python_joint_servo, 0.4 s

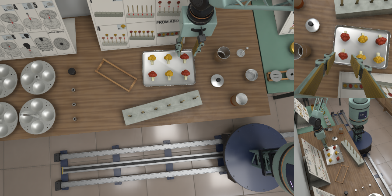R joints 52 51 88 9 50 37, 572 -632 908, 1 18 -98, 100 -9 -1, 58. Torso joints 157. Base. Camera 789 -314 1807, -1 -13 -99, -99 10 0
arm.servo_j([0.911, 0.885, 1.529, 0.158, 0.872, 0.639])
arm.gripper.move(0.058)
torso.move(0.157)
base.move(0.000, 0.000, 0.000)

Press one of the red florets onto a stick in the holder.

arm.servo_j([0.911, 0.886, 1.538, 0.162, 0.851, 0.634])
